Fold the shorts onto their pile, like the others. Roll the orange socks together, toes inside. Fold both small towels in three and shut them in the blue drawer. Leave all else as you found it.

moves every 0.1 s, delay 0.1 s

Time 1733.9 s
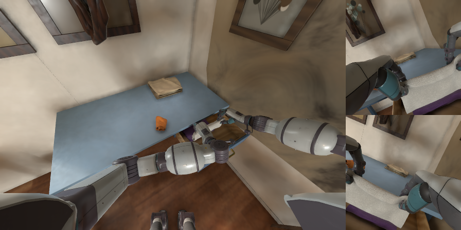C550 R588665382461588526455457578010t520543654i529568656m506580653e665569264 L546665358497588547545543422007t522458653i530431654m506430653e448642289 E500550

R502536498 L500536498499501500500
R501531498499500499500 L500532497498501499500i499511497e499505492
R501527497499500498500 L500527497e500503494
R501521498499501498500 L501521497499500499500e501503495
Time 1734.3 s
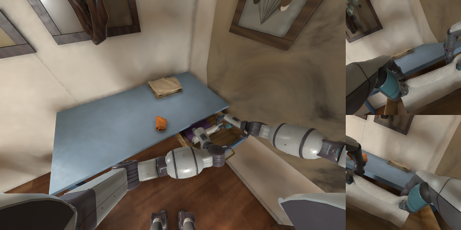C550 R588680381461589525455459579010t520543654i529568656m506580653e661578265 L546680357498589545545541421008t522459653i530431654m506430653e447644285 E500550

R502518497498501498500 L502518497498500499500t501483495i500511496m500504499e502503494
R503515495 L502515496497500498500e501503494
R503511496498500498500 L503511495497500498500e501502495
R504511493496500498500 L503510493496500498500t501482494
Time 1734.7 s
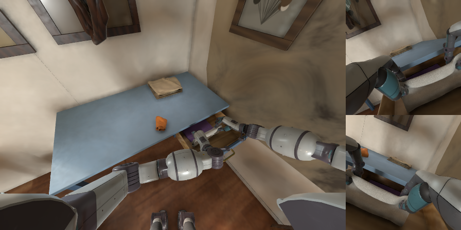C550 R589686380463590523455461580010t520543654i529568656m506580653e659581266 L547687356499590543546539420007t522459653i530432654m505431653e448646282 E500550

R504510492495500497500 L505510491495500497500
R507508490494500496500 L506508490494500496500m501503499
R507508488492499496500 L507508487493500496500
R508507487491499495500 L508507486492500496500
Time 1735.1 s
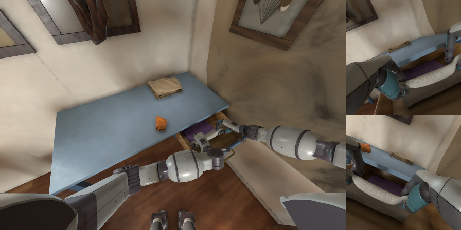C550 R591691376467593517453469583010t520543654i529568656m506580653e660579268 L549691352503593537548531418007t522459653i530432654m506431653e449647280 E500550

R508507487491500495500 L507507487491500495500
R507508488491500494500 L506508489491500495500
R505509489491500495500 L505509490491500495500e499502496
R503509493491500495500 L505509492491500495500e498500501
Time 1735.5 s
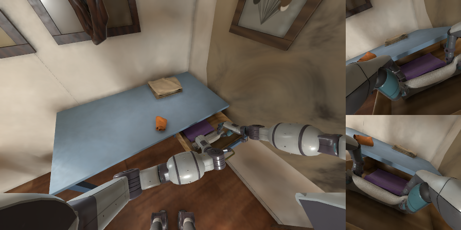C550 R594695371473596505451482585010t520543654i529568656m506580653e660570274 L553695347509596526549518415007t522459653i530432654m506431653e450649276 E500550

R504510494490500495500 L503509494491500495500e496499503
R503510496490499494500 L502511495491501495500e496500501
R503510497491499494500 L502511497491501495500e496500498
R502511497491500494500 L501512497491500495500e497501496
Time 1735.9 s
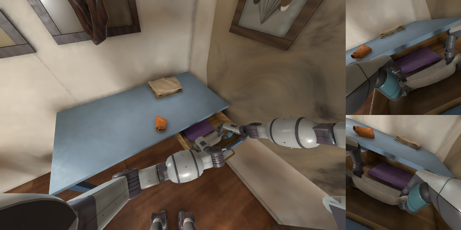C550 R596699367480598493451496587010t519544654i529568656m506580653e657562284 L554699344516598514549505413007t521459653i530432654m506431653e450649276 E500550

R502511498491500494500 L501510498491500495500e498502496
R501507500 L501508497494500496500e498502497
R500503501497499498500
hold
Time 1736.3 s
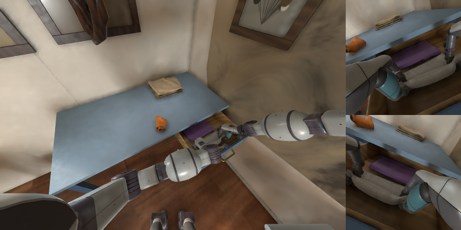C550 R597702366485598485451506587010t519544654i529568656m506580653e651556296 L555703342521598505550493413007t521459653i530433654m506431653e449649275 E500550

hold
hold
hold
R500503500499500499500 L499503501498500500500
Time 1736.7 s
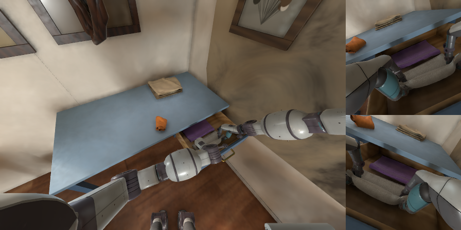C550 R597702366485598484450507587010t519544654i529568656m506580653e650556297 L555702342522598505550493413007t521459653i530433654m506431653e449649275 E500550

R500506500498500499500 L499506500497500499500
R499507501498500498500 L499508500497500499500
R500507501498500498500 L499507500498500499500
R500507501498500498500 L499507501498500499500
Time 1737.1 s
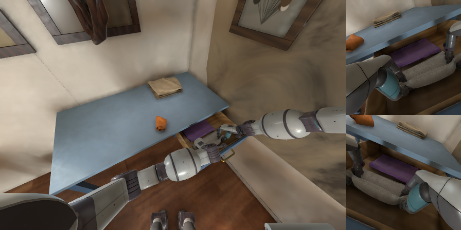C550 R597704366486597482451509586010t519544654i529568656m506580653e648556299 L555705342522597502550491414007t521459653i530433654m506431653e449649274 E500550

R500507501497500499500 L499507501498500498500
R499505501t503516495i500489496m500498500 L499504501498500499500t501485496i499507498m500501500
R500501503498500499500t503507498i500498498m500495501 L498501502498500499500t501492499i500499500m500497501
R499499503t502497499i500508499m500496501 L499499503498500499500t500500499i500492500m500493501
